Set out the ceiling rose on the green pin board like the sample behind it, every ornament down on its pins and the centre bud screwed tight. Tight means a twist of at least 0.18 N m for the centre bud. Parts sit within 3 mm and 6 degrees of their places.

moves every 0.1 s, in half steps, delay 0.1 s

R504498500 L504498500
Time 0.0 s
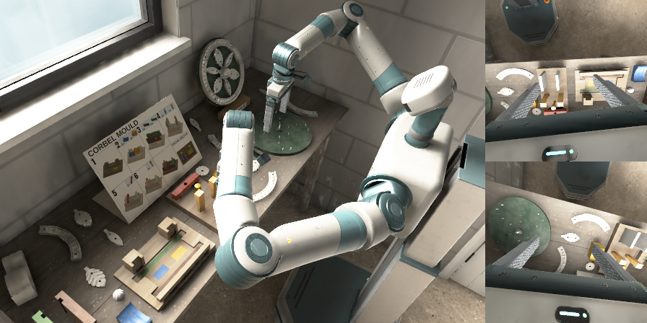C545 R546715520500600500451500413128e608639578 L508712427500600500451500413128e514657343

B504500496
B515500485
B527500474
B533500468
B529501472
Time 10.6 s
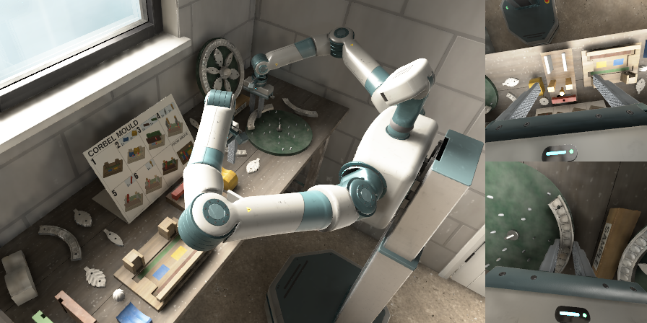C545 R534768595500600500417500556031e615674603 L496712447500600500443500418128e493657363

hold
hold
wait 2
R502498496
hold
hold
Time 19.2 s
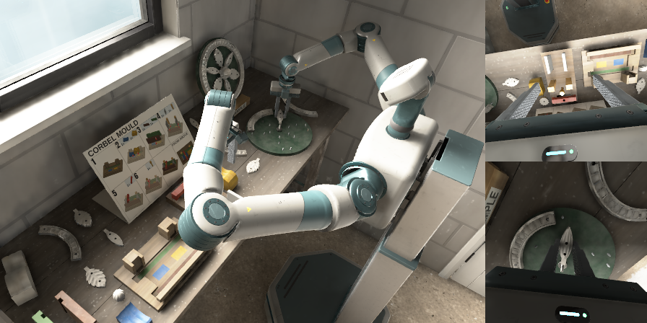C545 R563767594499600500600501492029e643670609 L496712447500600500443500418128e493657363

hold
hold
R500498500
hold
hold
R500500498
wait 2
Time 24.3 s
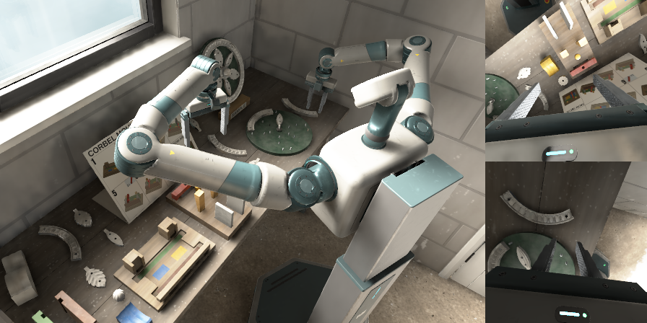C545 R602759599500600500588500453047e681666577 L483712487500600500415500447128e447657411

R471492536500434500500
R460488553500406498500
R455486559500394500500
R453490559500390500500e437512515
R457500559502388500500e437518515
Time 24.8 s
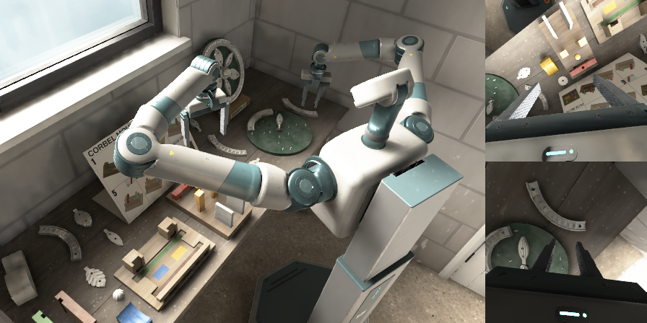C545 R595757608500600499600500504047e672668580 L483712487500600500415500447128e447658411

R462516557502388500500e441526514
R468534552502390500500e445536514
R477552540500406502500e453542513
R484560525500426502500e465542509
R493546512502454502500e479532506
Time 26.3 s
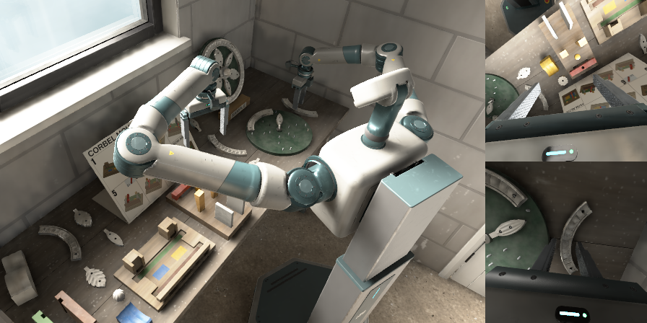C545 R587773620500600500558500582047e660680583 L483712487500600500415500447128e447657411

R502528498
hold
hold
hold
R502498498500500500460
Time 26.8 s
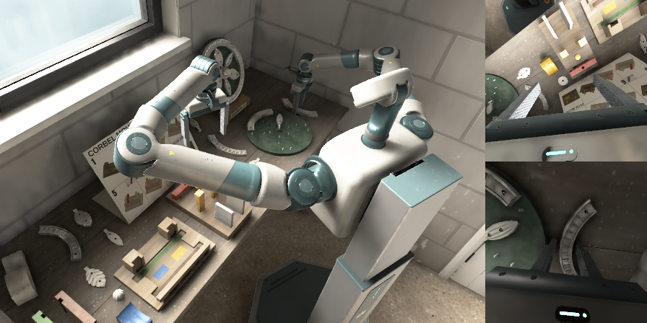C545 R587777620500600500558500582047e660682583 L483712487500600500415500447128e447657411

R502498500500500500460
R502498500500500500460
R502498498500500500490
R502498498500500500490
R502498498500500500490
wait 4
R500498498
R500494498500498500500
R500470498500484500500
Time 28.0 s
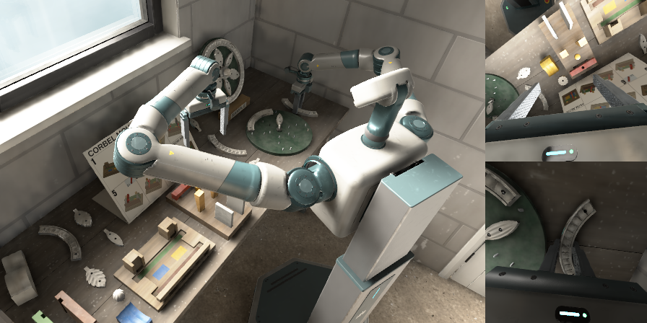C545 R587777620500600500557500582030e660682583 L483712487500600500415500447128e447657411

R500444498500466500500
R500434496500436500500
R500442494500410500500
R499452492500390500500e500484498
R499458492500384500500e496486500
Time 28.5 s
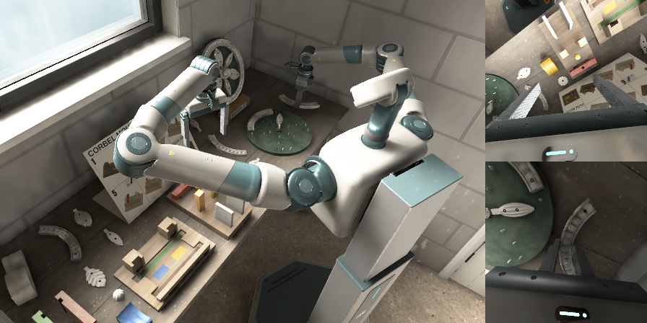C545 R587766619500600500505500600030e662678583 L483712487500600500415500447128e447657411

R497460488500382500500e500486498
R495462484500382500500e498492500
R494466477500382500500e498494500
R490472473500382500500e496494500
R488478469500382500500
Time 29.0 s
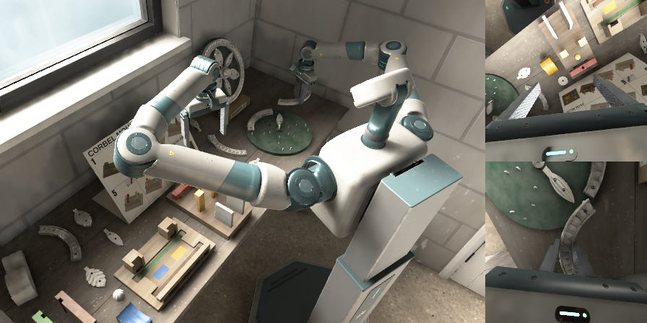C545 R585759616500600500427500568030e663675582 L483712487500600500415500447128e447657411

R487486465498382500500
R487492463498382500500
R487500463498382500500
R489506465500382500500e494508502
R488514467500382500500e492508501
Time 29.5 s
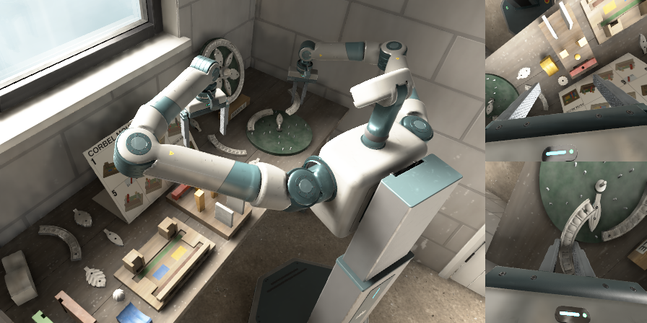C545 R583758609500600500400500497030e663676583 L483712487500600500415500447128e447658411

R490520471500382500500
R492528473500384500500
R493538481500396500500
R497544488500412500500
R499534492500444500500
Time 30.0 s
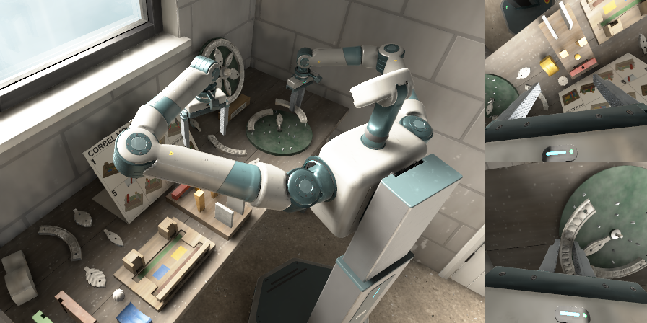C545 R581765604501600500432500426030e661680583 L483712487500600500415500447128e447658411

R500518494
hold
hold
R502498498500498500500
hold
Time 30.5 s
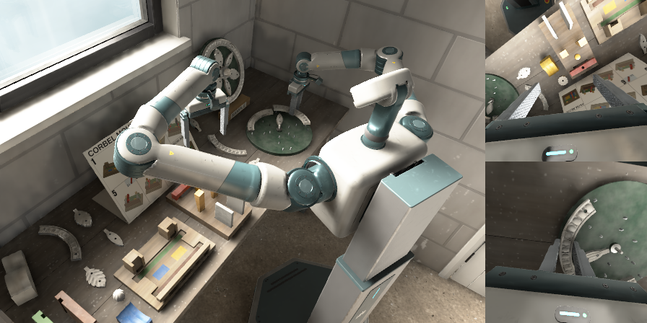C545 R581768604501600500442500418030e661682583 L483712487500600500415500447128e447658411

hold
hold
R502506500
R504514500
R504522500
R502524498
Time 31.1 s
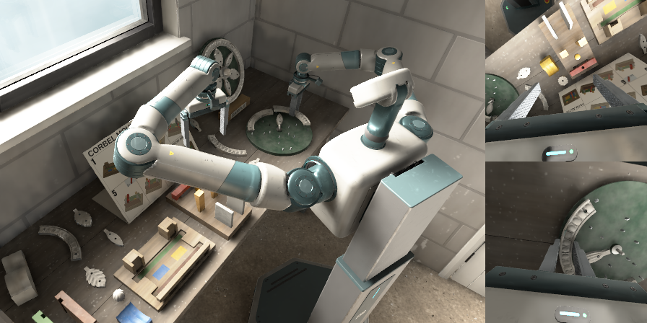C545 R581770604500600500443500418030e661683583 L483712487500600500415500447128e447658411

R502522498
R502520500502500500500
hold
hold
hold
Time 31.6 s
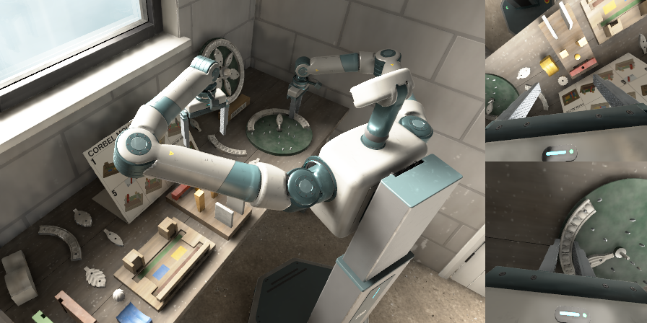C545 R581773604500600500443500418030e661685583 L483712487500600500415500447128e447658411

R502502498500500500511
hold
hold
hold
R502492498 L496498494
R504460498500504500500e502474498 L464496473
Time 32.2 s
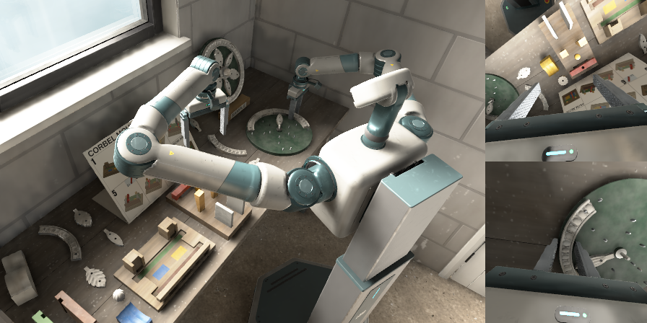C545 R581773604500600500443500418042e661685583 L482712487500600500415500447128e447658411

R510424497500510500500 L426496448500500500495
R537402487500520500500 L392496422500496500500
R570404475500530500500 L373498402500492500491
R606428472500538500500 L372500392500488502500
R630454474500542500500 L376502386500486502493e514556389
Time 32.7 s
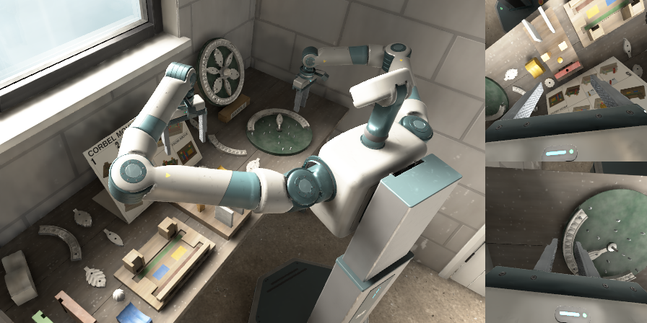C545 R590757601500600501431500427042e673676581 L461712472501600500417501444116e447668391

R644478481500542500500 L384514383500484502500
R649494487498542500500 L391526378498484502493
R649508489498542500500e626516449 L397548376498484502500
R649516491498542500500e621516443 L401564376498484502493
R647514489498542500500e617520437 L407576379498482502500
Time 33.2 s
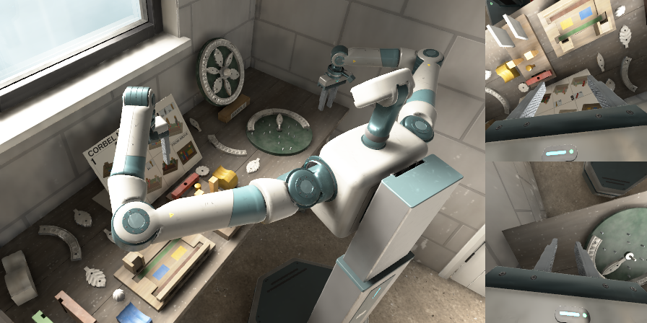C545 R624756598499600501411500455042e701677571 L436720444501600500425501434095e453682368

R645510487498540498500 L411582379498482502492
R631510488500534498500 L415580377500482502500
R611514488500526498500 L417578373500484504493
R573512493500516500500 L420576368500484504500e547552433
R536506495 L422576366498484504495e547548439
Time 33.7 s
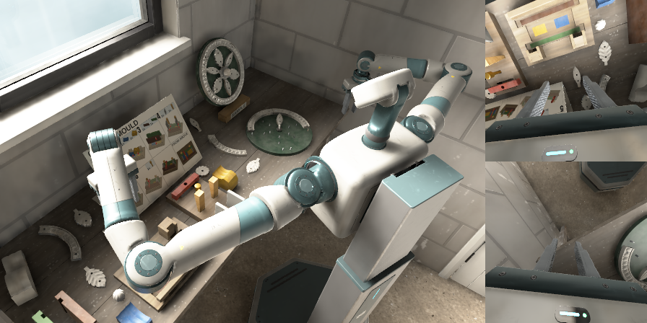C545 R647758596499600500403499474042e722683557 L419737418501600501433501425075e462694351

L426580368498484502500e542546451
L429586372498486502500
L438598385
L449608400
L467606429
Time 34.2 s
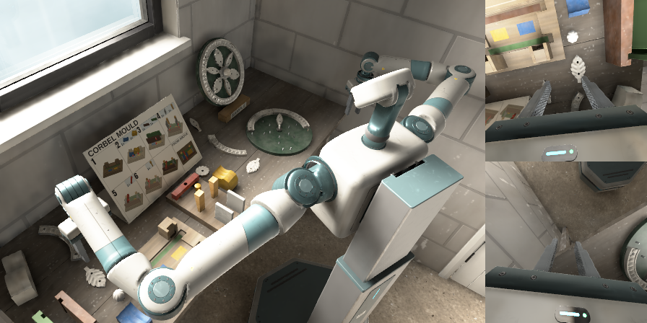C545 R647759596500600500403500474042e723683557 L406755395501600500439501421075e470701342

L479596454e515518487
L492564479e506512494
hold
hold
hold
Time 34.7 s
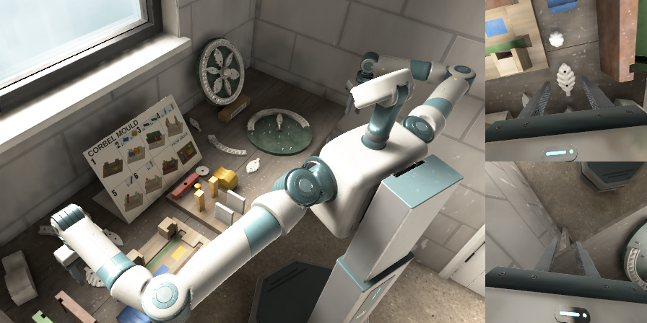C545 R647759596500600500403500474042e723683557 L404768390501600500439500421075e472703340

hold
hold
hold
R504500500 L502496500
hold
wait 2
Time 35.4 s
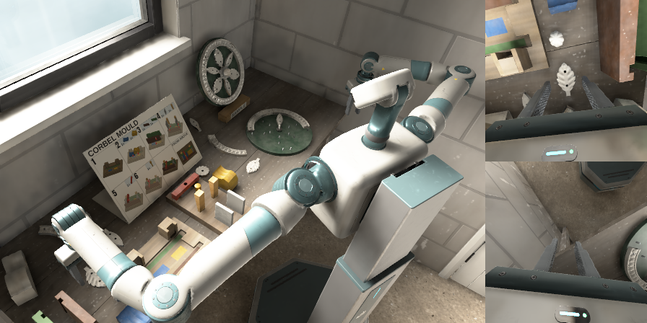C545 R648759597500600500403500474042e723683557 L404768390500600500439500421075e472703340

hold
L502522498
L502544498500502500500
L502554498
L502544498
L502526500
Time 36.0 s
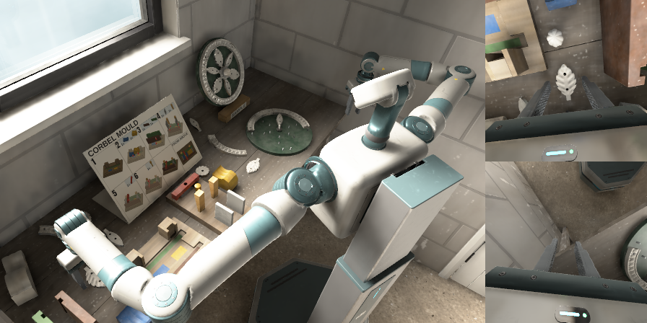C545 R648759597500600500403500474042e723683557 L404776390500600500438500421075e472703340

L502512500
hold
hold
hold
L502498498502500500460
L502498498502500500460
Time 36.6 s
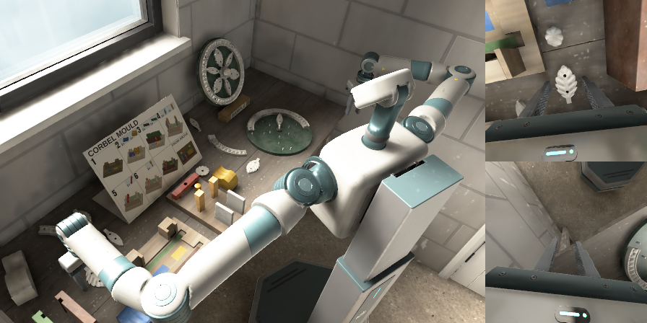C545 R648759597500600500403500474042e723683557 L404777390500600500438500421058e472703340

L502498498500500500460
L502498498500500500490
L502498500500500500490
L502498500500500500490
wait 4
L502460500500504500500e502506500
L504422502500512500500
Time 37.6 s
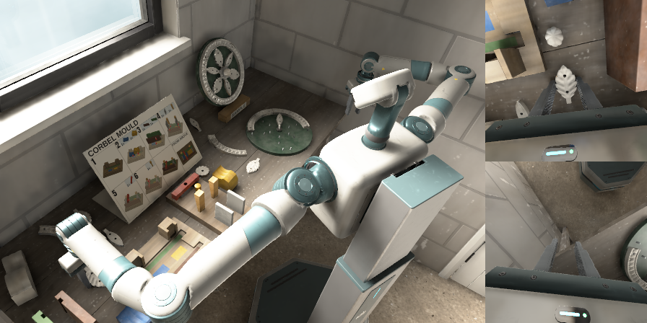C545 R648759597500600500403500474042e723683557 L404777390500600500438500421050e472703340

L509380517500526500500
L517364535500540500500
L529366566500550500500e472474526
L541380593500554500500e463474537
L551406616498556500500e456468547
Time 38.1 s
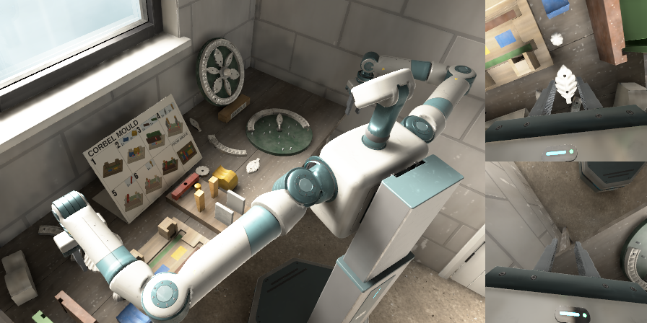C545 R648759596500600500403500474042e723683557 L407753397500600501422500438050e469700343

L561428629498556500500e454464553
L570450638500556498500e451460561
L576464642500556498500
L580476642502556498500
L586484641502556498500
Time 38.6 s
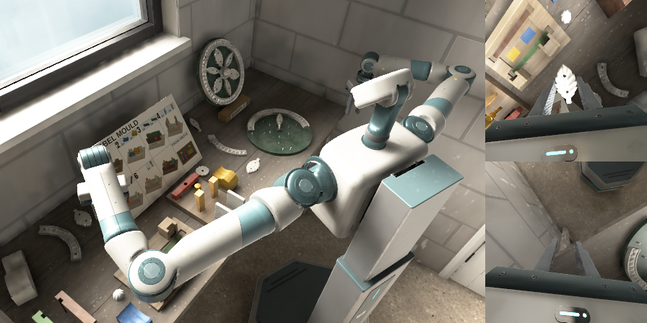C545 R648759597500600500403500474042e723683557 L421740428499600499402499478050e460692355

L592490637502554498500
R502498498 L598492636502554498500
L603494630500556498500
L609496628502556498500e460450601
L613498623502556498500e464448608
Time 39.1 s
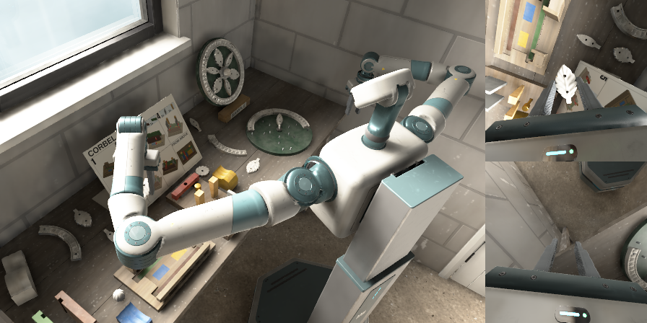C545 R648759597500600500403500474042e723683557 L441738456499600499402500518050e451683373

L615498621502554498500e468448612
L616498617502556498500e473450624
L618498617500556498500e478450639
L615498619502556498500e485454647
L615500621502554498500e493456654
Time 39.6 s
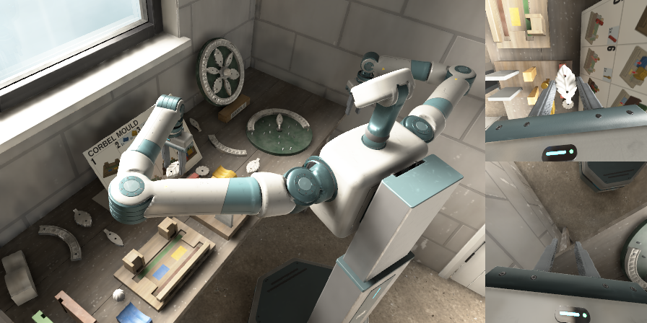C545 R648759597500600500403500474042e723683556 L462738479499600499415500552050e445672399

L611500623502554498500e502462661
L611500625502556498500e512466665
L609500626502556498500e522472666
L607502626502556498500e532478665
L605504628502554500500e542488666
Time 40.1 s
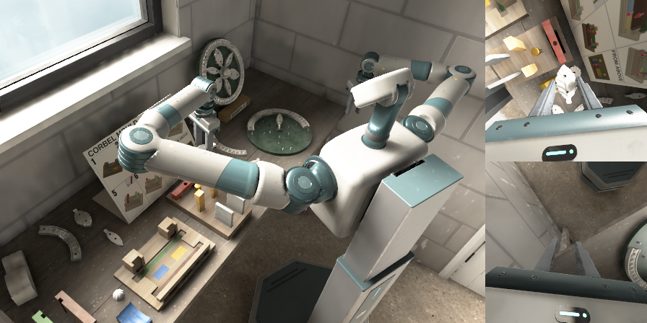C545 R648759597500600500403500474042e723683556 L485738505500600499442500582050e447664433

L603504628502554500500e552492662
L603506628502554500500e560500657
L603508630502556498500e569504652
L601512628502556498500e577512646
L601514628502556498500e586514641
